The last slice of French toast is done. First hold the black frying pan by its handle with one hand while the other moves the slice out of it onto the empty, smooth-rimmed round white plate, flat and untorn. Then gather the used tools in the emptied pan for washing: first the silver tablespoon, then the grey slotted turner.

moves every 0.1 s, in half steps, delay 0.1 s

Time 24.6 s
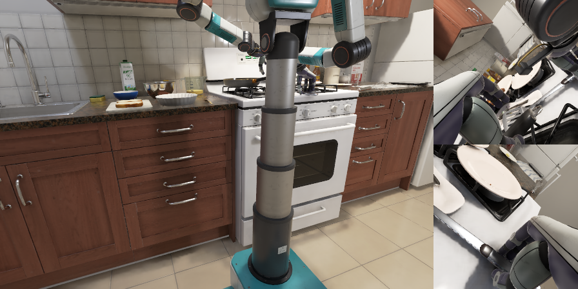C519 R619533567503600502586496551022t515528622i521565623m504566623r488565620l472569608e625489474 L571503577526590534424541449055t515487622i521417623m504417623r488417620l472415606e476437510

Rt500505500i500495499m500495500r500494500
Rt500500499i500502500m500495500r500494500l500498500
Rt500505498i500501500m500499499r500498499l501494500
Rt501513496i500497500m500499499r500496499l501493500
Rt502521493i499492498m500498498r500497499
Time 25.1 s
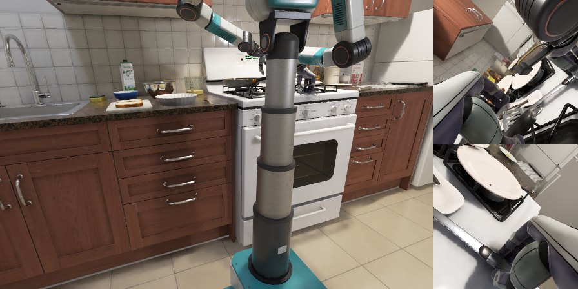C519 R619533567503600502586496551019t515528622i521563623m504562623r487561620l472564608e625489474 L571503577526590534424541449055t515487622i521417623m504417623r488417620l472415606e476437510

Rt502520493i499491498m500495498
Ri499490498m500494498r501494498l500499500
R502498498t501517494
R506498486
R510498474
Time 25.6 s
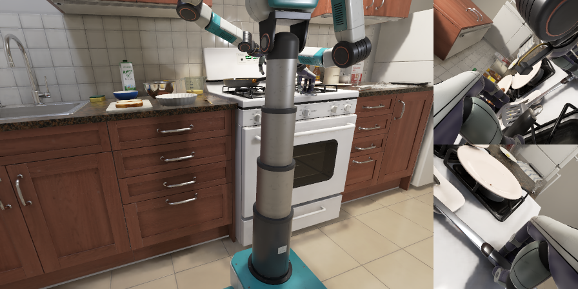C519 R619533566503600502586496551015t516532622i520562623m504562623r487560620l473560608e625489474 L570503577526590534425541449055t515487622i521417623m504417623r488417620l472415606e476437510

R514498466 L500498498
R516498466
R516500464e522492468
R516500464
R514500466
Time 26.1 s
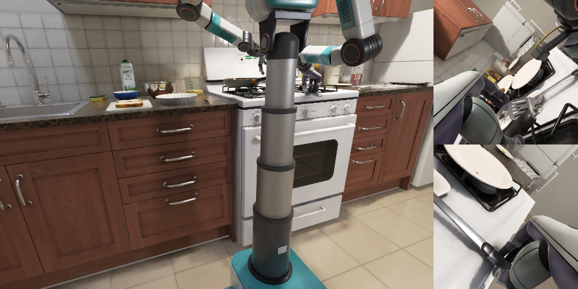C519 R624533557503600502586496551015t516532622i520562623m504562623r487559620l473560608e629488466 L570503577526590534424541449055t515487622i521417623m504417623r488417620l472415606e476437510

R510498474
R504498486
Rt499513496i500493499m500497499r500497499
Rt500505499i500498500m500499500r500499500
Rt500499500i500501500m500501500r500501500
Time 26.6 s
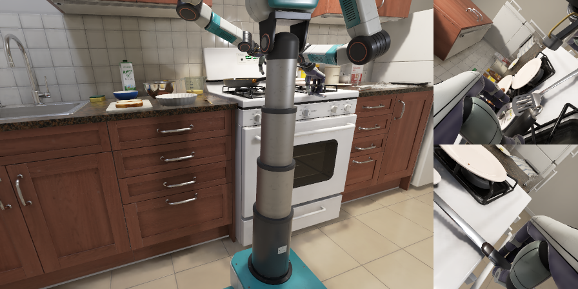C519 R626533553503600502586496551016t516531622i520562623m503562623r487559620l473560608e631486461 L570503577526590534424541449055t515487622i521417623m504417623r488417620l472415606e475437510

R500500498l500501500
Ri500501500r500501500l500502500
Rt500499500i500501500m500502500r500502500
R500498500t500497500i500504500m500505500r500506500l500506500
Rt500494500i500507500m500508500r500508499l501508500
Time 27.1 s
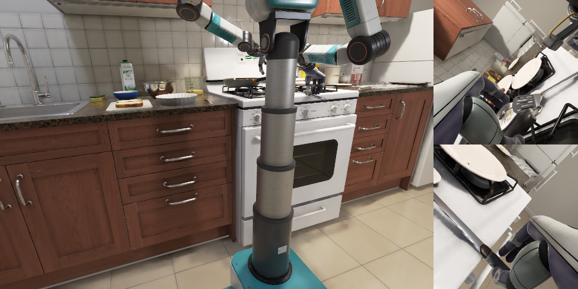C519 R626533553503600502586496551019t516530622i520564623m504563623r487561620l473562608e631486461 L570503577526590534424541449055t515487622i521417623m504417623r488417620l472415606e475437510

Rt499491500i500509500m500510500r500509499l500510500
Rt499493500r500509500l500509500
Rt500496500l499508499
Rt500499500
hold
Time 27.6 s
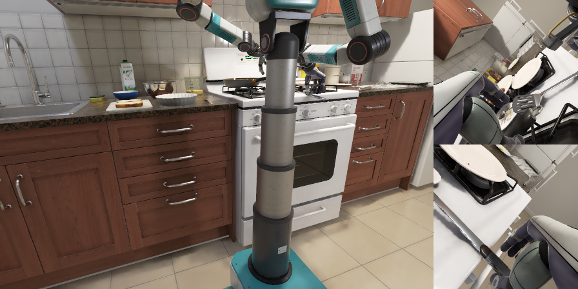C519 R626533553503600502586496551038t515521622i521574623m503574623r487574620l472576607e631486461 L570503577526590534425541449055t515487622i521417623m504417623r488417620l472415606e475437510

hold
R500496500
R500478500
R502458500502500496500
R506452498510500488500
R508458498518500480500
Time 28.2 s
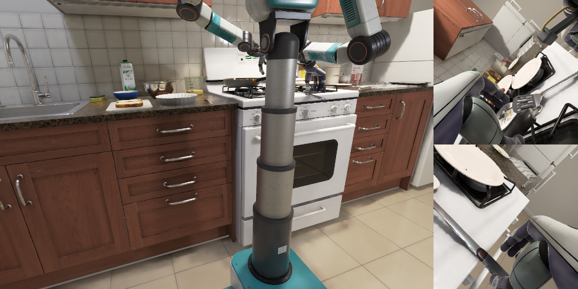C519 R626529553504600503586495551038t515521622i521574623m503574623r487574620l472577607e632486461 L570503577526590534424541449055t515487622i521417623m504417623r488417620l472415606e475437510

R508470500524500476500e512492482
R508480500524498474500
R510486500522498476500
R508490500522500478500
R506490500520500480500
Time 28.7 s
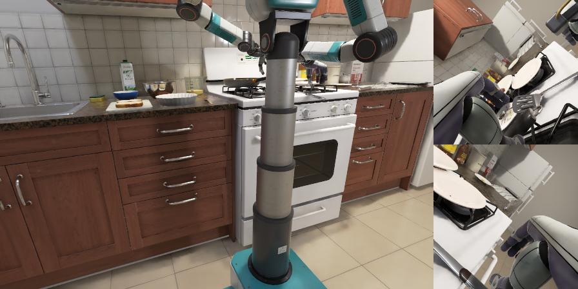C519 R629520554526593525581465547038t515521622i521574623m503574623r487574620l472577607e634484456 L570503577526590534424541449055t515487622i521417623m504417623r488417620l472415606e475437510

R504492500514498484500
R504496500508500492500
hold
hold
hold
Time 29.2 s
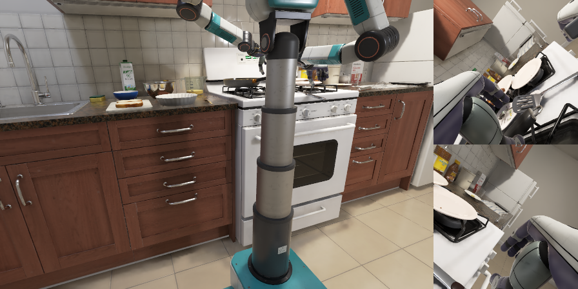C519 R630519554535588533577453543038t515521622i521574623m503574623r487574620l472577607e634484455 L570503577526590534424541449055t515487622i521417623m504417623r488417620l472415606e475437510

Rt504502500i501504500
Rt528516498i502522498m500512502r500505500
Rt548536487i504546487m500533501r499521499l498505499
Rt547554471i505556474m501558487r497543492l493524491
Rt521562458i504540476m501556479r496552481l490535483
Rt493553461m501536480r496545475l491535476
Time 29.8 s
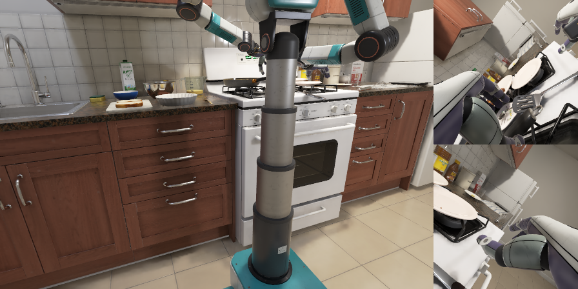C519 R630519554535588533577453543045t569563604i525626607m504620619r485606617l468591604e634484455 L570503577526590534424541449055t515487622i521417623m504417623r488417620l472415606e475437510

Rt484531477l495520482
Rt493510492i500499500
Rt497501501i499488509m500494505r500500499l500502498
Rt503496503i498470514m500476513r501485511l501494506
Rt502496505i498461511m500461513r503465517l503481513
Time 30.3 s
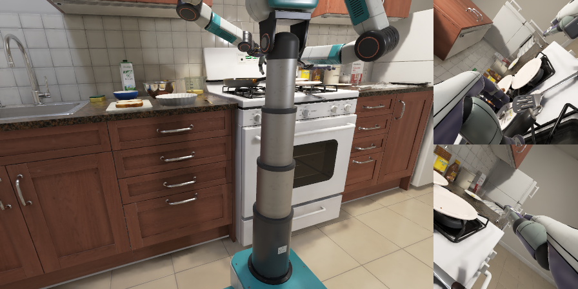C519 R630519554535588533577453543012t559602575i525623606m504635610r483636598l461618584e634484455 L570503577526590534424541449055t515487622i521417623m504417623r488417620l472415606e475437510

Rt505494504i498466504m500462507r503457513l505469513
Ri499481499m500472500r502467506l505466507
Ri499492498r501482501
Rr501490499
Rl500496499
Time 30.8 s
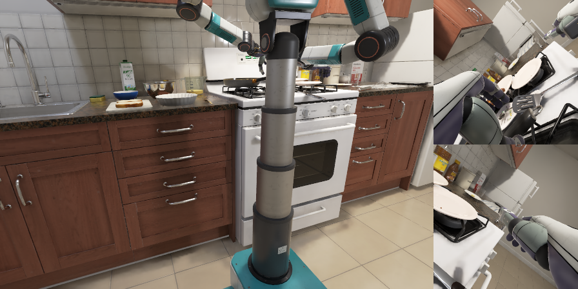C519 R630519554535588533577453543000t564596579i523589610m504594616r486592612l467579597e634484455 L570503577526590534424541449055t515487622i521417623m504417623r488417620l472415606e475437510

R500508498i500489499m500488498r501485497l501489498 L502506500t500499500r500503500l500502501
R500526498i499485498m500483497r501483497l502486497 L504516502t500494499i500503500m500501500
R500544500500502500500i499485497m500484496r501484496l502488497 L506524504t500498500i500502500r500501500l500501500
R502554500i500496499m500496499r500496499l501497499e490506508 L508528506t500498500r500501500l500501500
R500560500500502500500t499500500i500496499m500496499r500496499l500497499e490506510 L508528510t501493499i500504500m500503500
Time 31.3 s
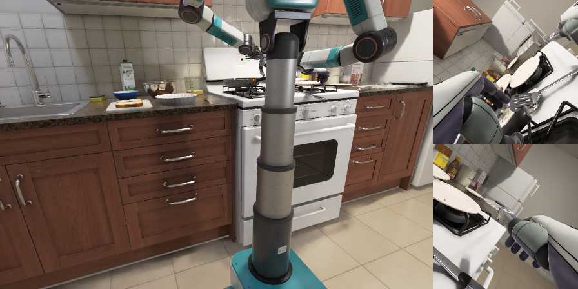C519 R630526554535588533578453543000t564596579i522574607m505576613r487571608l469564594e633485455 L571507578526590534425541449051t515484622i521419623m504418623r488419620l472417606e477440510

R500562498500504500500t500500501i500498499r500498499e484508510 L508528508t501486498i500507500m500504500
R500558498i500498499 L508524508t500503500i500501500m500501500l500498500
R500552500500502500500 L506522506t499507501i500498500l501500500
R500544500 L506518506i500496500m500499500
R500538500500502500500 L504518506l500501500
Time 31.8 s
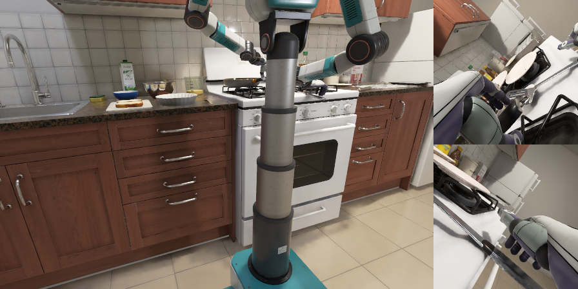C519 R630542554536588532578453541000t565596580i522572606m505574613r487569607l469562593e629487457 L573514580526590534424541449047t515483622i521421623m504420623r488420620l473417606e483445509

R500532498 L502514504
R500524498 L504510504l500501500
R500516500 L504506502l500500501
hold
L498500500
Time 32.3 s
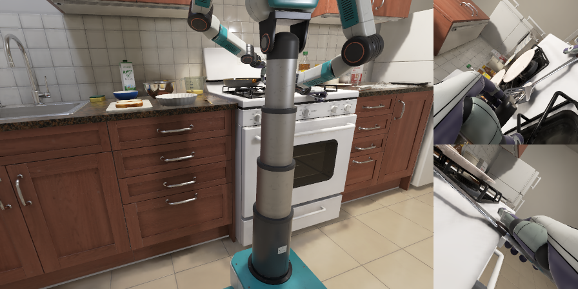C519 R631549554536588532579453540000t564596580i522572606m505574613r487569607l469562593e626488459 L574517581526590534424541449050t515485622i521420623m504420623r488420620l472418606e486447509

Ri500495498m500495498r501495498l501496498 Lt500498500i500502500m500502500r500502500l500499500
Ri499487493m500486492r501486493l502489494 Lt500495500i500505500m500505500r500505500l500503501
Ri499487493r501487493 Ll500505501
Ri500488492m500487491r500488491l501490493 Li500505500m500505500r500505500
Ri500488491m500488490r500489490l501491492 Li500505500m500505500r500506500l500505501
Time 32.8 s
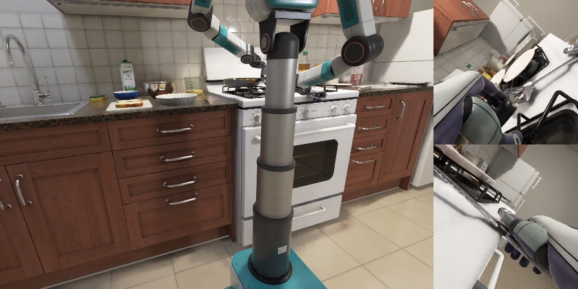C519 R630549554536588532579453540000t564596580i522559600m505561605r488556600l471552588e626488459 L574517581526590534424541449042t515481622i521424623m504424623r488424620l472421607e486448509

Ri500488490m501487489r501488489l501490491 Li500505500m500505500r500506500l500505501
Ri500488489m501487488r501487488l501490490 Lt500496500i500506500m500505500r500506500l500506500
Ri500488487m500487486r500488486l501490489 Lt500495500i500506500m500505500r500501500
Ri500501500m499500500r500501500l500501500 Lt500495500i500506500m500505500l500504500
Ri500501500m499500500r500501500l500501500 Lt500495500i500503500m500505500l500506500
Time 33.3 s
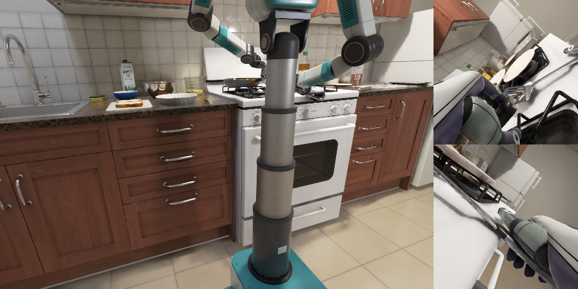C519 R631549554536588532579453540000t564596580i522541583m505541587r489537582l473537573e626488459 L574517581526590534424541449029t515477622i521432623m504432623r488430620l472429608e486447509

Ri500501500m500501500r500501500l500501500 Lt500495500i500500499m500505500l500506500
Rt499500500i500500499m501500499r500500499l500501500 Lt500495500m500505500l500506500
Ri500500499m501500499r500500499l500500499 Lt500495500m500505500l500504500
Rt499501499i500500499m500500499r500500499 Lt500495500m500505500l500504500
Rt497502499i500499498m500499498r500499498 Lt500495500m500500499l501504500
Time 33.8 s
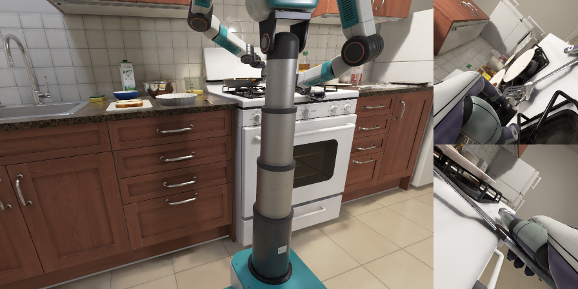C519 R631549554536588532579453540000t563596580i522543584m505543589r489540583l472540575e626488459 L574517581526590534424541449017t515469622i521433623m504439623r488430620l472438608e486447509

Rt497502499i500499498m500499498 Lt500495500m500499500l501504500
Ri500499498m500499498r500499498l500500499 Lt500495500l500499500
Rt498501500i500499498m500499498 Lt500496498i500506499m500502500r500502499l500501500
Rt498501500i500499498m500499498r500499498 Lt501491496i500509499m500504499r500503499l500503500
Ri500499498m500499498l500500499 Lt502485494i499511498m500506498l501504499
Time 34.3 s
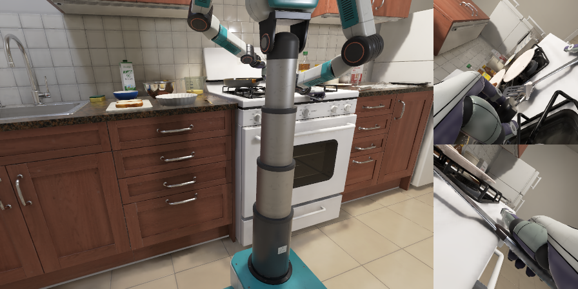C519 R630549554536588532579453540000t560598579i522542582m505542586r489539581l473540574e626488459 L574517581526590534424541449012t515465622i521436623m504439623r488431619l472439608e486448509

Ri500499498m500499498r500499498 Lt502485494
Ri500499498m500499498 Lt501485494
Ri500499498m500499498r500499498l500500499 Ll501500500
Ri500499498m500499498 Lt501486495l501499500
Ri500499498m500499498r500499498 Lt500487495l501500500
Ri500499498m500499498l500500499 Lt500489496i500505499m500502499
Ri500499498m500499498r500499498 Lt499492497i501503499
Rm500499498
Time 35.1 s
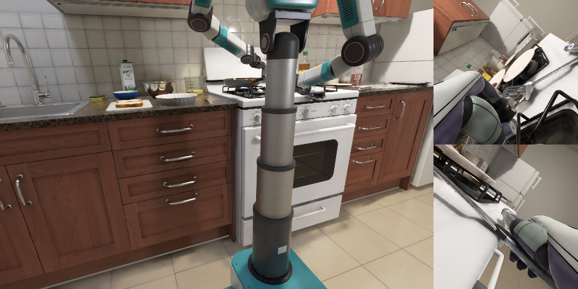C519 R631549554536588532579453540000t559599579i522539576m505539580r489536576l473540571e626488459 L574518581526590534425541449008t516464621i521439622m504442622r488432619l472438608e486448508

Ri500500498m500499498r500500498 Lm500501500
Ri500500498m500499498r500500498l500500499
Rm500499498
Rm500499498r500500498
Ri500500498m500500498
Rm500500498
Rm500500498r500500498
Ri500500498
Rm500500498
Rr500500498
Ri500500498m500500498
hold
Rr500500498
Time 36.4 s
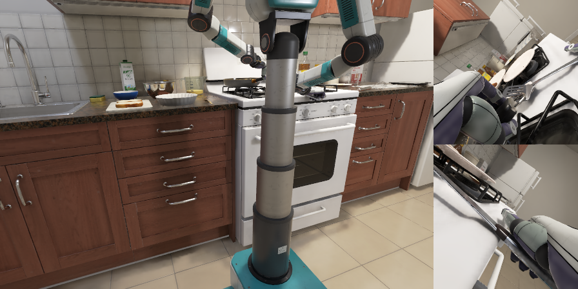C519 R631549554536588532579453540000t559599579i522538575m505537576r489536574l473540571e626488459 L574517582526590534425541449008t516464621i521439622m504442623r488432619l472438608e486448508

Ri500500498m500500498
hold
Rr500500498
Ri500500498m500500498 L500496498
Lt498492497m500502499
hold
Ri500500498m500500498r500500498
hold
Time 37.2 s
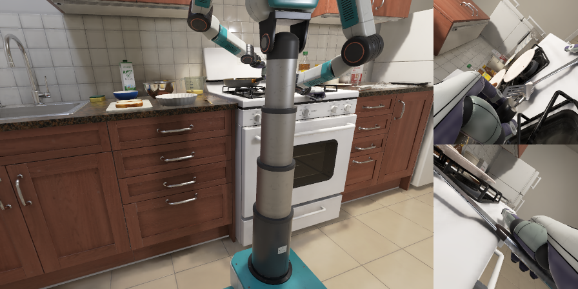C519 R631549554536588532579453540000t559599579i521538574m505536575r489535573l473540571e626488459 L574517581526590534425541449008t515464621i521439622m504442622r488432619l472438608e486448508

Ri500500499m500500499r499500500
R500496498i500500498m500500498r500500499
R500494498i500500497m500500497r500500497
R500494500m500500496l500499499
R500494500i500499494m500500494r500499495l500499498
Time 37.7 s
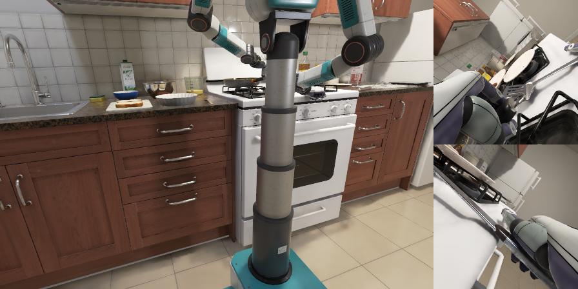C519 R631548554536588532579453540000t559599579i521537573m505536574r489535572l473540571e626488459 L574517581526590534425541449008t515464621i521439622m504442622r488432619l472438608e486448508

R500490500m500500494
R500484500m500500494r500499495l500499498
R500472500i501500494m500500494r500500495l500499498 Lt499493498l502502500
R502462502502500502500i501500494m500500494r500500495l500499498e514494496
R506454508504502502500m500500494r500500495l500499498e518492498
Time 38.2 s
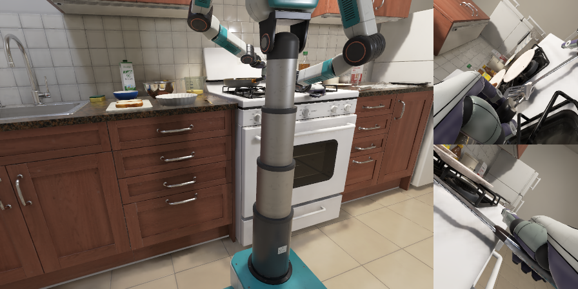C519 R630543555536588532579453540000t559599579i522535570m505533571r489532569l473538569e628487458 L574517581526590534425541449008t515464621i521439622m504442622r488432619l472438608e486448508

R508450512506500502500i500500494m500500494l500499498 Ll501504499
R508450514506500502500i500500494m500500494r499500495l500499498
R508452514508500502500i500500494m500500494r499500495l500499498
R508456514508500504500i500500494m500501494r500500495l500499498 Lt500491497l501501500
R508468512i500500494m500501494r500500495l500499498 Lt500489496i499504499l501500500
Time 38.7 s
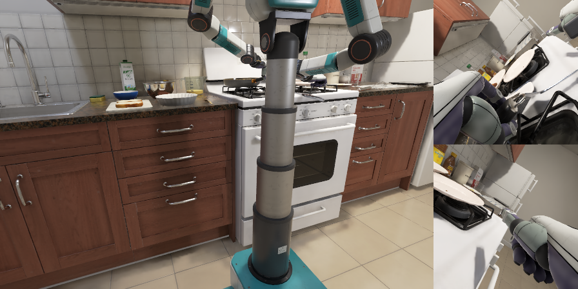C519 R632530558534587537580453537000t559599579i522532565m505530566r489530566l473536567e631486457 L574517581526590534424541449009t515465621i521439622m504442622r488432619l472439608e486448508

R504486506502500500500i500501494m500501494r500500495l500499498 Lt500488496i499505499
R500496500i500501495m500501494r500500495l500499498 Lt500492498i499503500l501502500
Rm500501494r500500495l500500498 Lt500493498
Rm500501494r500501495l500500498 Li500504499
Rm500501494r500501495l500500498 Ll501504499
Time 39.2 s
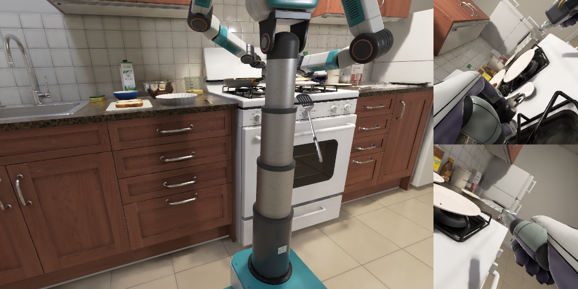C519 R633527560533586538580453536000t559599579i521530562m505529562r489528562l473535565e632486457 L574517581526590534425541449009t515464621i521439622m504442622r488432619l472439608e486448508

Rm500501494r500501495 Lt500491497l501505499
Rl500500498 Lt500490497l501504499
Rm500502496r499501495l500500498 Lt500489496i500504499l501501500
Rr499501495 Lt500487495m500503499
Rl499500498 Li500505499
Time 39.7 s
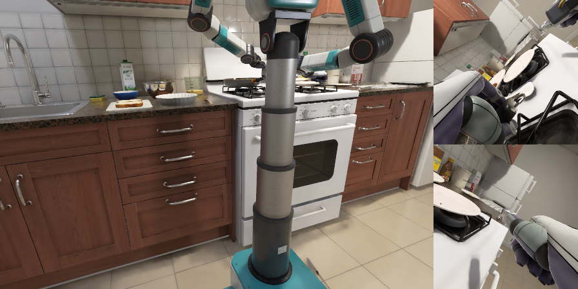C519 R633527560533586538580453536000t559599579i521530562m505527557r489527558l473534565e632486457 L574517581526590534424541449007t515464621i521440622m504442622r488432619l472439608e486448509

Rr500501495l499500498 Lt500489496l501504499
Rr500501495 Ll501505499
Rr500501495l500500497 Lt499491497m501502499l501504499
Rr500501495 Lt500488496l501502500
R498484508498494502500t500499500i500501501m500501502r500501503l500501502 Ll501501500
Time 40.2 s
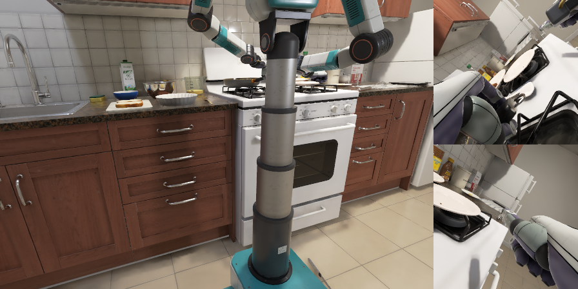C519 R633527560533586538580453536000t559599579i521530562m505527557r489526555l473533564e632486457 L574517581526590534424541449007t515464621i521440622m504443622r488432619l472440608e486448508

R494458524492484504500t502498500i500511527m500510531r500511532l499512520e530490514
R490434536488476506500t505497501i501540545m500539553r499538553l497529530e546484526 Lt500492498i499502500m499500500l501504499
R488420544484470508500t505497501i502555541m499559550r498555548l495540527e552478536 Ll501505499
R486414548484468508500i502543522m500550527r497550526e552474544 Ll501504499
R486412548484468508500t502499500i501520506m500528508r498528507e550472554 Lt500489496i500503499l502501500
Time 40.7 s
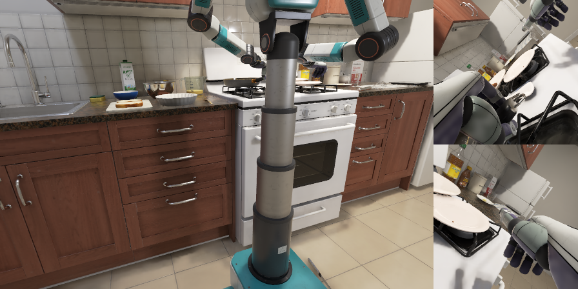C519 R630513568522591535573461556000t563596580i522573608m505571612r488567608l470566595e643481465 L574517581526590534424541449009t515465622i520440622m504442622r488432619l471440608e486448509

R484418548484466508500t501500500i501510501m500514502r499512501l499506500e548470560 Lt500488495i500504499m501502499
R482424548484466506500e544468564 Lt500487495i500506499
R478436548486466504500 Ll501505499
R472448546486466504500 Lt500489497
R466464544488464502500
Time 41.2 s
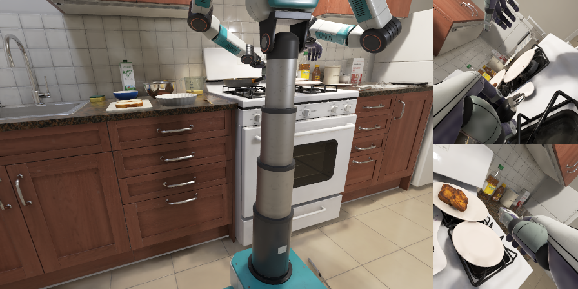C519 R624493581508596525553475581000t564596580i524589610m505592616r486587611l468576596e653473483 L574517581526590534424541449007t515463621i521440622m505443622r488432619l472439608e486448508

R462476544490464500500 Lt500488496l502502500
R458482544492464498500 Li500505499
R458484544492464498500
R456486544490464498500 Lt500490496i500503499m500501499l502504499
R456488544490464500500 Lt500492497i500502499m499500500
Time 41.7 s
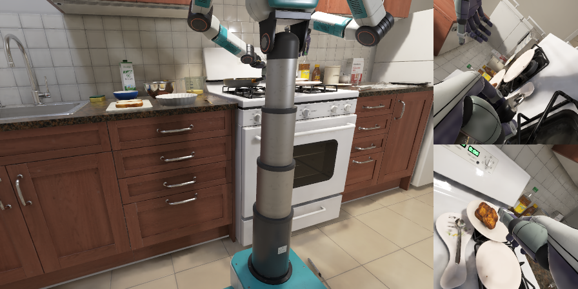C519 R614488591502598518525482595000t564596580i524589610m505592616r486587611l468576596e655467495 L574517581526590534424541449007t515464622i521440622m505443622r488432619l472439608e486448508

R456488544492464500500
R456486542492464498500 Lt500490497i500503499l501502500
R456486542492464498500 Lt500488496i500504499m500502499l501501500
R456486544492464500500 Lt500487495i500505498
R456488544492464500500 Lt500488496i499505499l502505499
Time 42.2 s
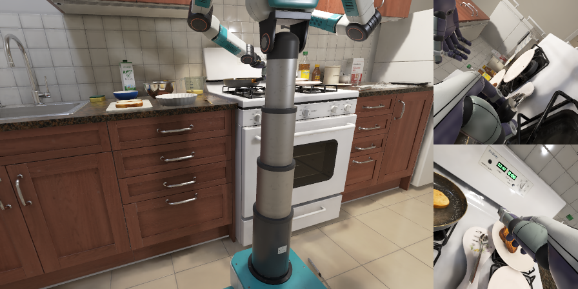C519 R602484603500600509491491599000t564596580i524589610m505592616r486587611l468576596e652461510 L574517581526590534424541449007t515464621i521440622m504442622r488432619l472439608e486448508

R454490542492464498500
R446494540492464498500 Lt499490496
R438502540494464500500 Lt499489496l502503499
R428514537496464500500
R418524535498464500500 Lt500488496i500505499l502502500
